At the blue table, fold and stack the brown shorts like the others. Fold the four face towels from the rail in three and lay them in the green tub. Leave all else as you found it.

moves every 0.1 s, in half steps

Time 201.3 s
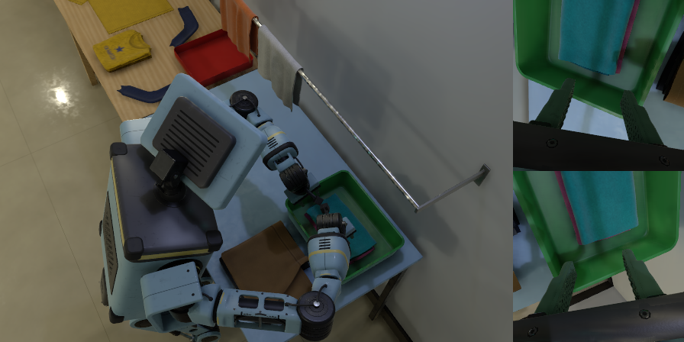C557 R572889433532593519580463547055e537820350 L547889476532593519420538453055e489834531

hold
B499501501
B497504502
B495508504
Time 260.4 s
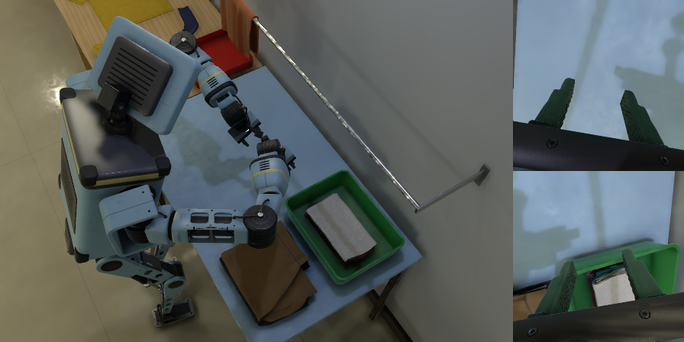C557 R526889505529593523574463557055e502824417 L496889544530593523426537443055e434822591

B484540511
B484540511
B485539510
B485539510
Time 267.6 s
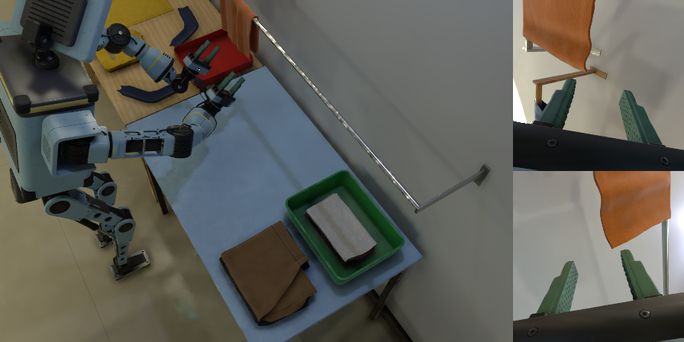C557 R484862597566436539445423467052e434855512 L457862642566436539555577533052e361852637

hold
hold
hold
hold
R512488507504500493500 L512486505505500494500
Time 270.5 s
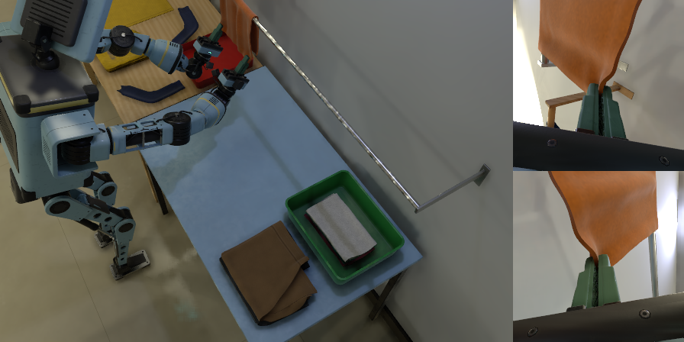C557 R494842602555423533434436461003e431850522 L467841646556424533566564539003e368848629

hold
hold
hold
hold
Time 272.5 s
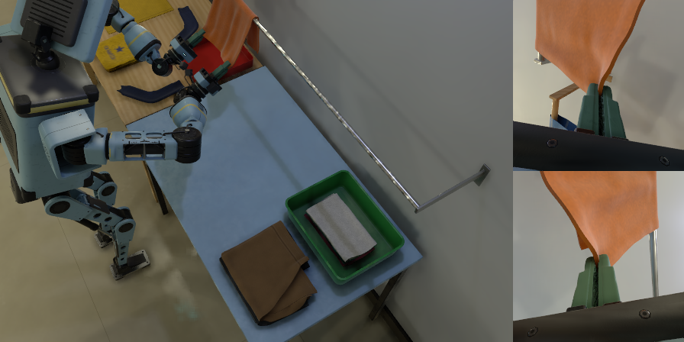C557 R475840591578457546463410478003e444836494 L449840636578457546537590522003e353830654

R469486480484500525500 L465486481484500525500
R469484480486500525500 L465484481484500525500
R467488478487500527500 L466486483484500525500
R467484480485500527500 L468484482484500525500
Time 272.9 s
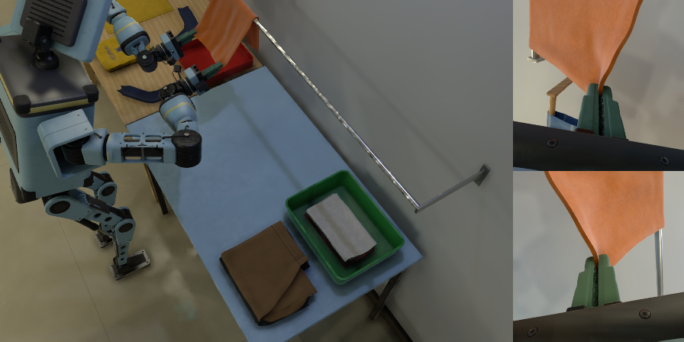C557 R468837586584478550481402489003e445831487 L441837631584479549518598511003e348823659

R470482482485500527500e503464482 L468482484485498527500
R472480481485500527500 L470480484485498527500
R472480483485500527500 L470480484485500527500
R470480484483500528500 L470480484485500527500e487462506
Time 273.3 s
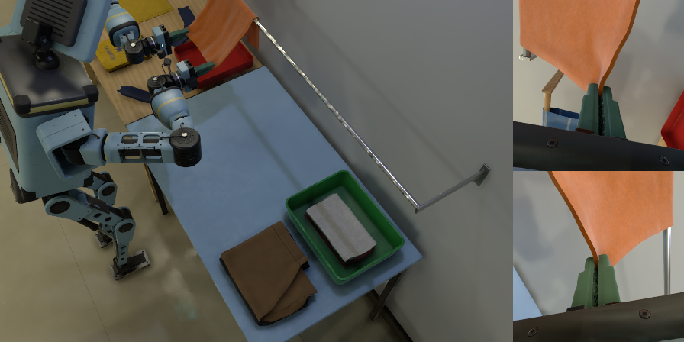C557 R461833582586502551502400500003e445824484 L435833628586502551498600499003e344816662

R470478484483500528500 L468478484484500525500e487460504
R470480482485502527500 L468478484483500526500e485460504
R468480482485502527500 L468480484483500528500e488466501
R468482482483500528500 L468480484485498527500
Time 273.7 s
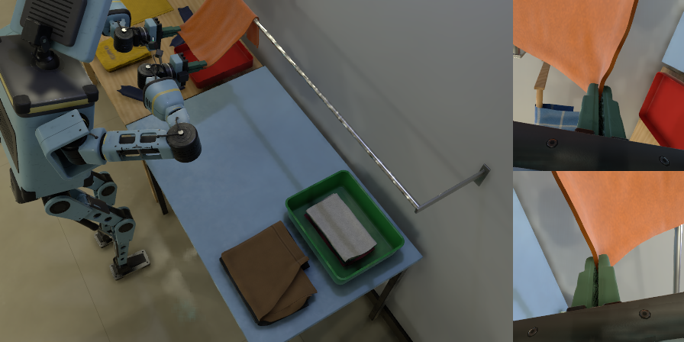C557 R455829578584522549519402511003e445816483 L428829624584522549481598489003e341808662

R468480482483500528500 L468480482485498527500
R467480480483500528500 L467480480483500528500
R465480479484500530500 L465480481482500530500
R463480480484500530500 L461480482482500530500
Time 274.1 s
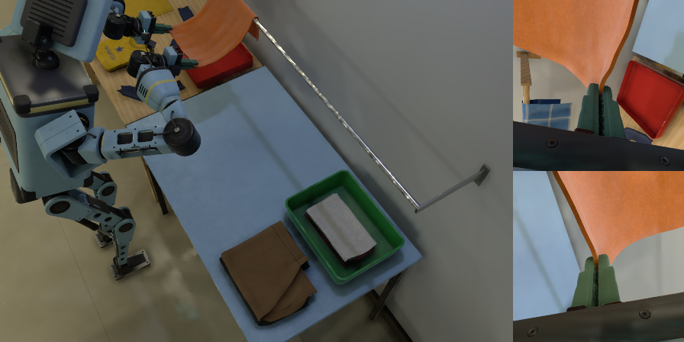C557 R447824573576548545541412524003e444809483 L420824620576548545459588476003e340802662

R463480480482500530500e494466508 L461478480484500530500
R461480480482500530500e491456505 L462480478484500530500
R460480478482500530500e488450501 L462480478482498530500
R460480478482500530500e485446498 L460480478482500530500
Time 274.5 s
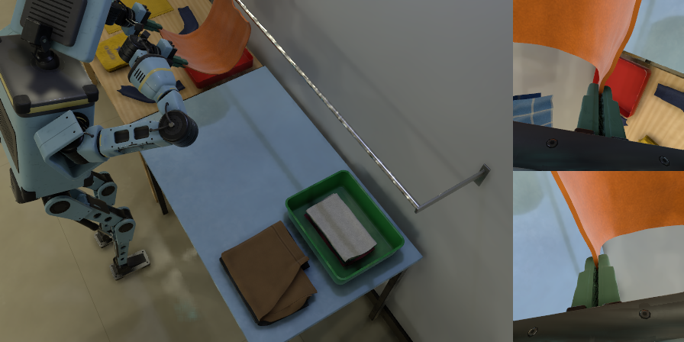C557 R438819569563569537559427535003e442800484 L411819615563569537441573465003e339796660

R460480478482500532500e484446494 L460478478482500530500e495468489
R456478477484500530500e484452494 L458478477484500530500e490456488
R453482474484500525500 L455480474485500527500
R453482474486500525500 L453482474486500525500
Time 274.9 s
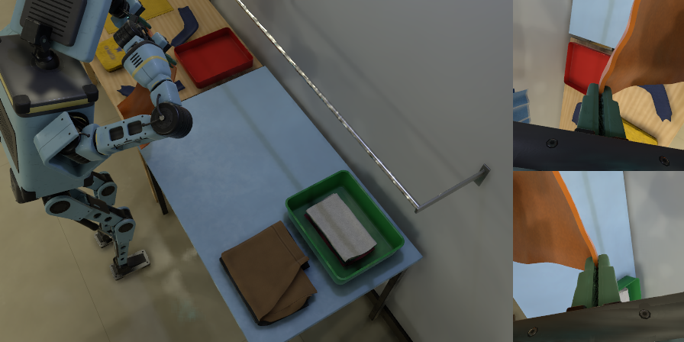C557 R429814563546584527572446543003e439790484 L402814609546584527427554457003e337789658

R455486475486500525500e499494504 L453486476486500525500e480460489
R453482474486500525500e469438478 L453482474486500523500e473450487
R450482473486500523500e460424470 L451480475486498523500e478460488
R463482480490502517500e475458484 L463484480489498518500e488474493
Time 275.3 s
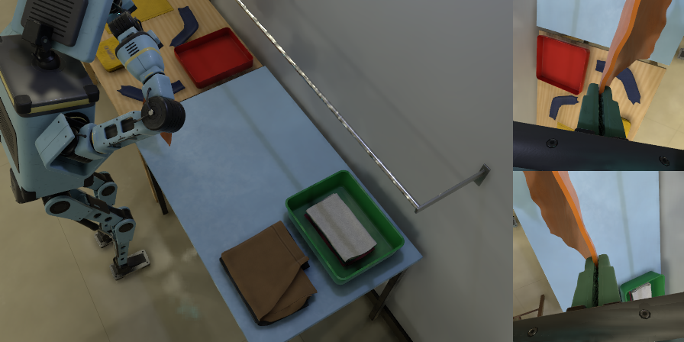C557 R418810557531593518580464548003e434780480 L391810604530593518419535453003e333780656

R485498492495500510500 L485496492495500510500e496490495
hold
hold
L500500500
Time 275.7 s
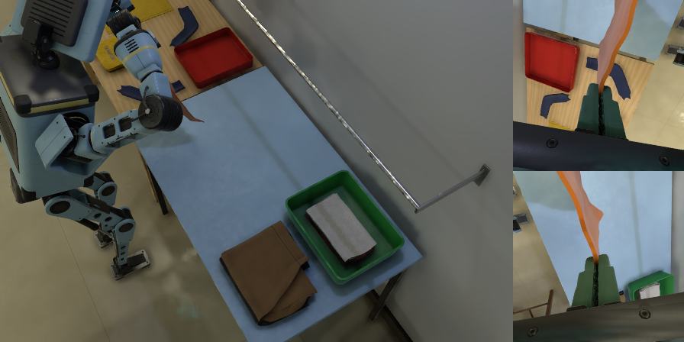C557 R417810556527595516582469549003e433779480 L389810603526595516418531452003e333779655

hold
hold
R521508506501500498500 L521508506501500498500
R539516514503500495500 L537516512504500493500
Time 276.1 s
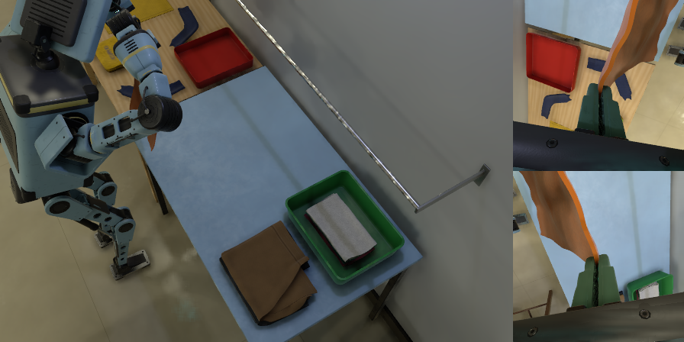C557 R418811557528595516581468548003e434780480 L391810603528595516418532452003e333780655

R546518516504500493500 L544518514504500493500
R544516514506500492500 L544516514504500493500
R541516513506502492500 L542516515504500493500
R541516513504500493500 L542516515506500492500
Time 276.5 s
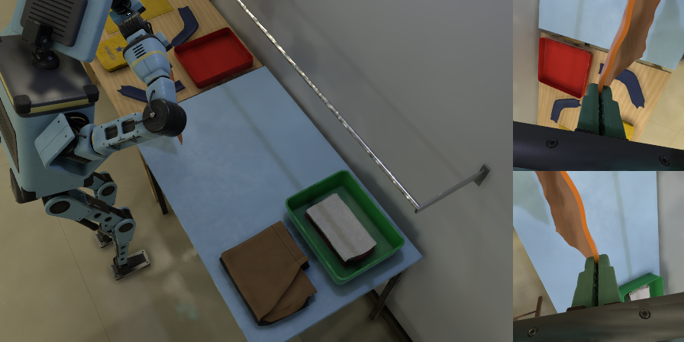C557 R428814560533592520580462547003e436784480 L400814606533592519420538453003e336783655

R542516515504500491500e505510496 L542518515506500492500
R544516514504500491500e503506495 L544516514504500491500
R543514512506500492500e505512494 L544516514504500491500
R541516513506500492500 L542516515506500492500e512508497
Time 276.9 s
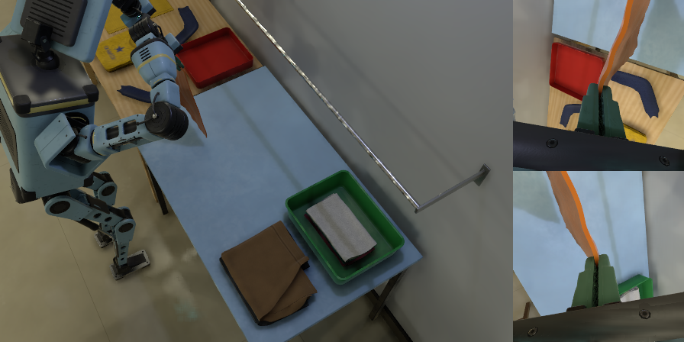C557 R437818564538590523577455546003e437786479 L410818610538590523423544455003e340785654

R541516513506500492500 L541514513505500490500e507502496
R542514515505500490500 L541514513505500490500e512508497
R542516515504500491500 L542516515506500492500e512512499
R539514514504500493500 L539514514504500493500
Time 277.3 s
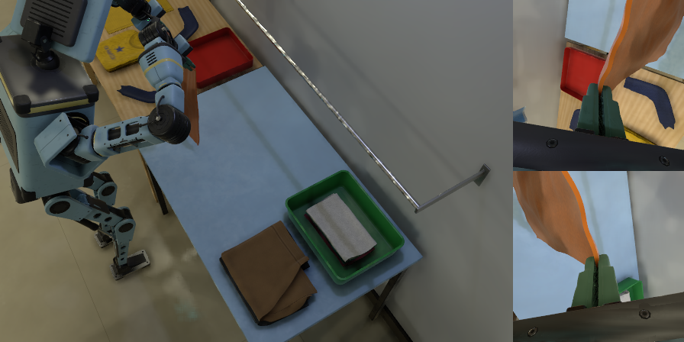C557 R446821567544586526574449544003e438790479 L419821613543586526426551456003e342787653

R525512507503500495500 L524512510503500495500
L509500502
hold
hold
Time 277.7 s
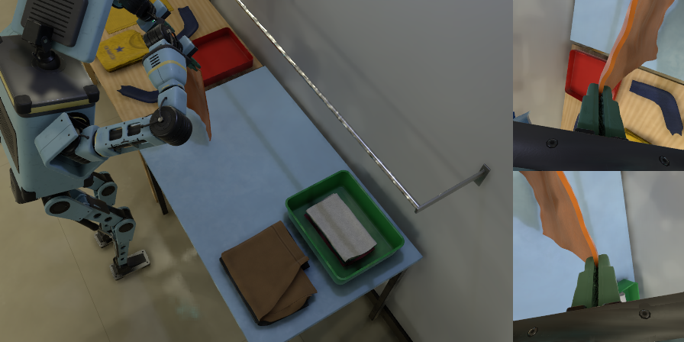C557 R449822568546585527573447543003e439791479 L422822614545585527427553457003e344788653

hold
hold
hold
R500500500
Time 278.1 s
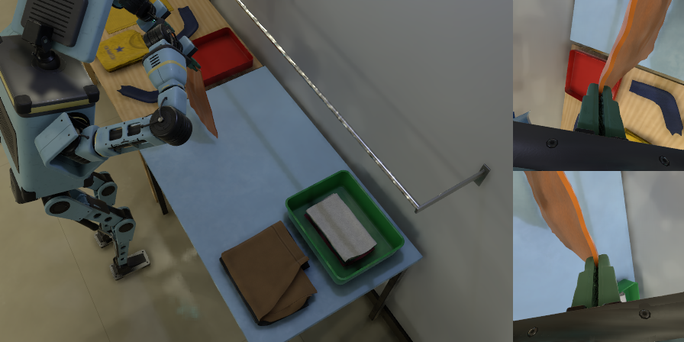C557 R449823568546585527573447543003e439791479 L422823614545585527427553457003e344788653

hold
hold
hold
hold
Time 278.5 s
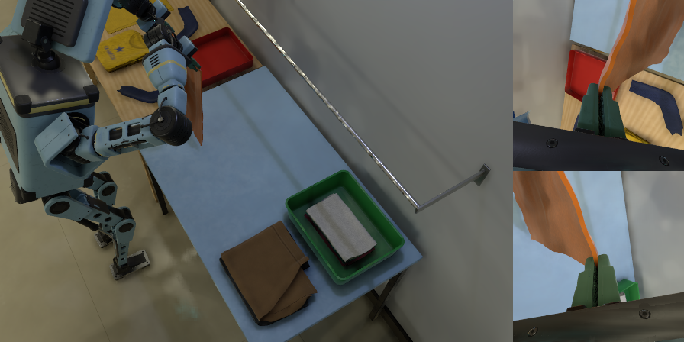C557 R449823568546585527573447543003e439791479 L422823614545585527427553457003e344788653

hold
hold
hold
hold
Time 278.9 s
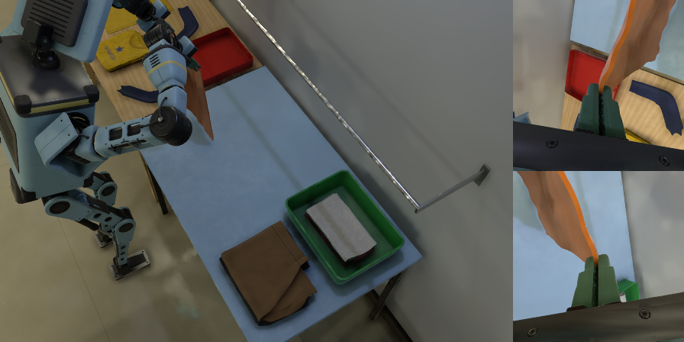C557 R449823568546585527573447543003e439791479 L422823614545585527427553457003e344788653

hold
hold
hold
hold
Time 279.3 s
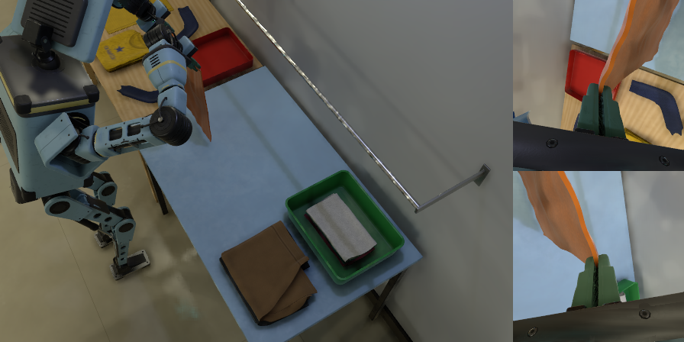C557 R449823568546585527573447543003e439791479 L422823614545585527427553457003e344788653

hold
hold
hold
hold
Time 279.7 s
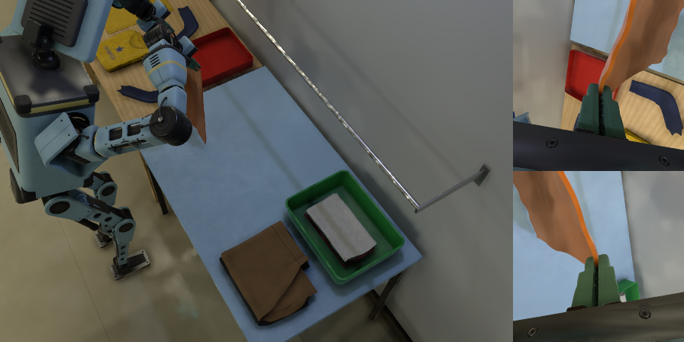C557 R449823568546585527573447543003e439791479 L422823614545585527427553457003e344788653

hold
hold
hold
hold
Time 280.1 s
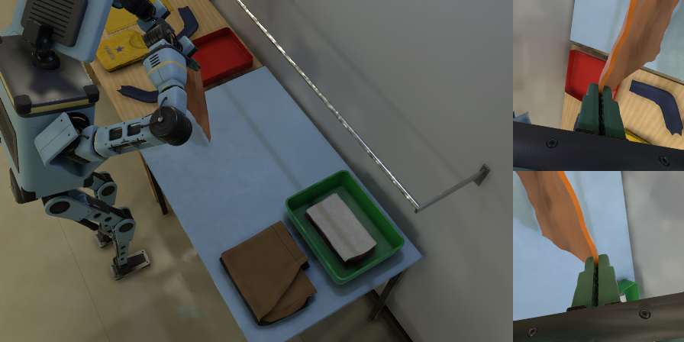C557 R449823568546585527573447543003e439791479 L422823614545585527427553457003e344788653

hold
hold
hold
hold
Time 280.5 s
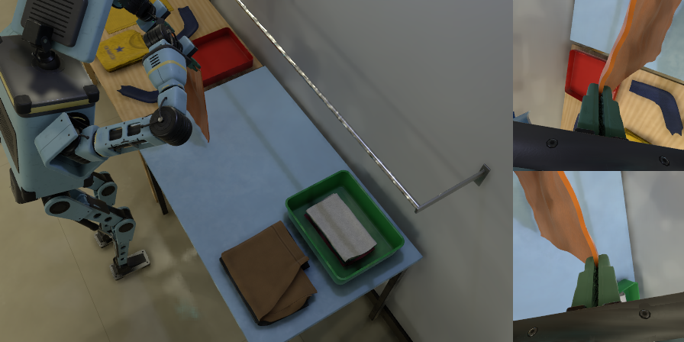C557 R449823568546585527573447543003e439791479 L422823614545585527427553457003e344788653

hold
hold
hold
hold
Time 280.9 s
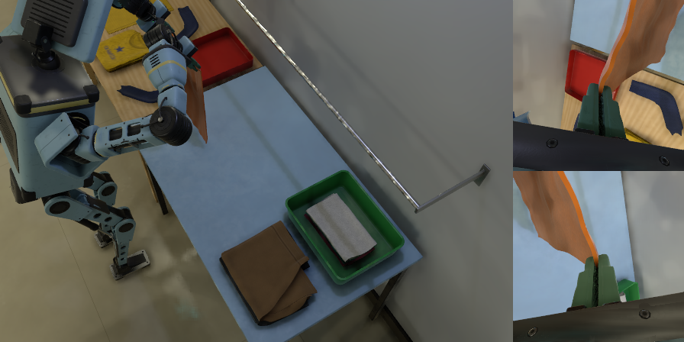C557 R449823568546585527573447543003e439791479 L422823614545585527427553457003e344788653

hold
hold
hold
hold
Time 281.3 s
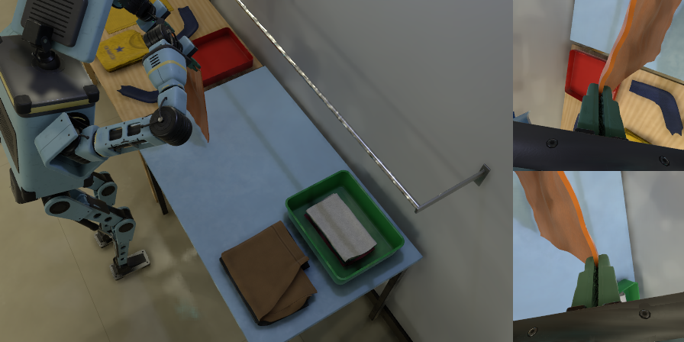C557 R449823568546585527573447543003e439791479 L422823614545585527427553457003e344788653

hold
hold
hold
hold
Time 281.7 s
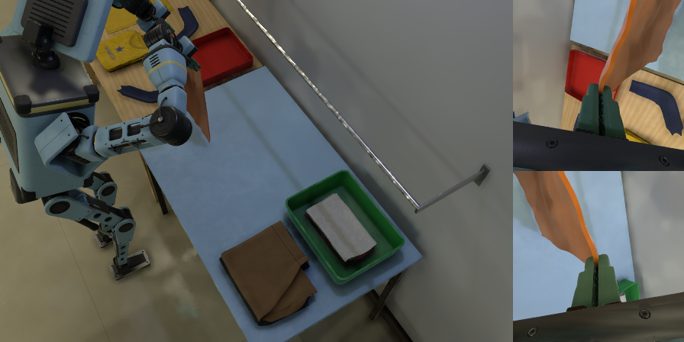C557 R449823568546585527573447543003e439791479 L422823614545585527427553457003e344788653

hold
hold
hold
hold
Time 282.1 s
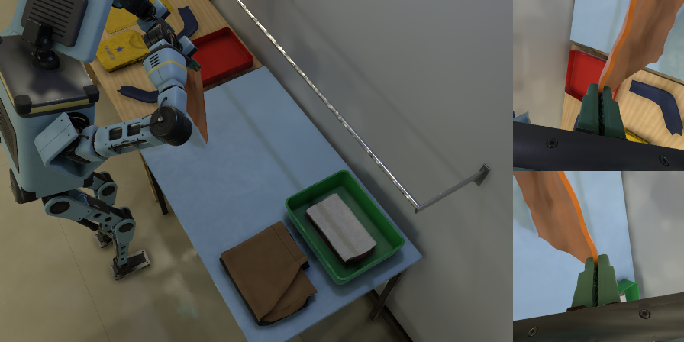C557 R449823568546585527573447543003e439791479 L422823614545585527427553457003e344788653

hold
hold
hold
hold
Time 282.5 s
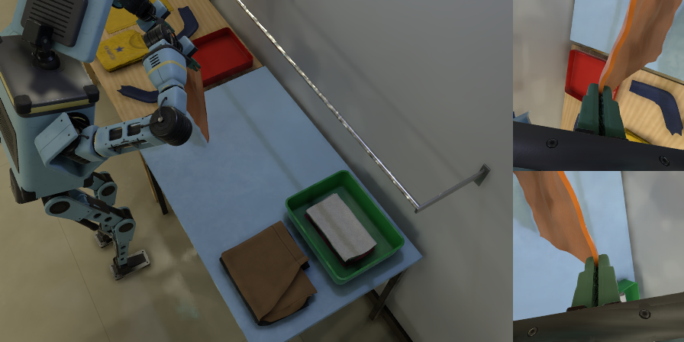C557 R449823568546585527573447543003e439791479 L422823614545585527427553457003e344788653

hold
hold
hold
R500522500501500498500 L500522500501500496500
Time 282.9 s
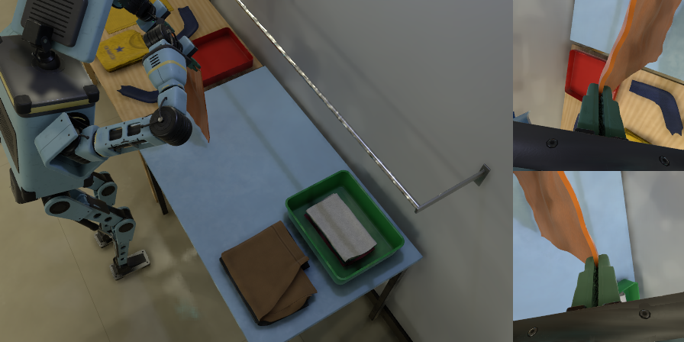C557 R449823568546585527573447543003e439791479 L422823614546585527427553457003e344788653

R501544502503500495500 L501542502502500493500
R502554501505500494500 L503550503505500494500
R505548503505500494500 L505546503505500494500
R517542508504500493500 L515540508504500493500
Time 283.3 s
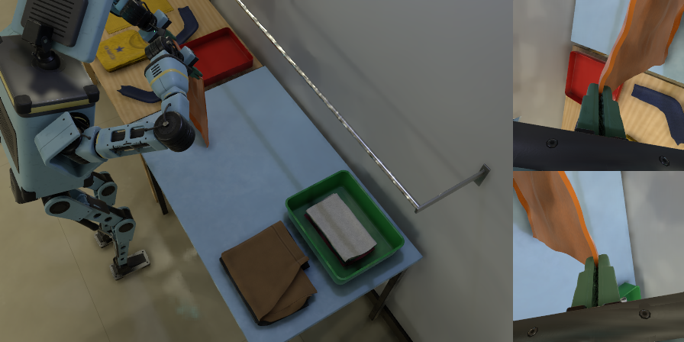C557 R451834568549582529571443542003e441797478 L423834615549582530429557459003e344793655

R530534518504500493500 L530532516504500493500
R538530522504500493500e505514509 L538530522504500493500
R538530522504500493500e504512507 L538530522504500493500
R537528520504500493500 L536528523504500493500
